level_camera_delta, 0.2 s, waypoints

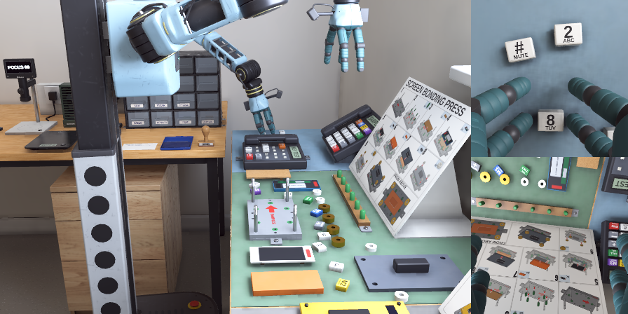R 255 172 1179, 0 100 0, -13 0 99, 112, tips 19 -66 131, 19 66 131, -19 66 131, -19 -66 131. L 106 480 1671, 31 95 -3, -9 0 -100, 31, tips 19 23 131, 19 -24 131, -19 -24 131, -19 23 131. Base. Camera 501, -1 33 95, 100 2 0

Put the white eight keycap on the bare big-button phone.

R500500500 L500502499500500500499t500500500i500500500m500500500r500500500
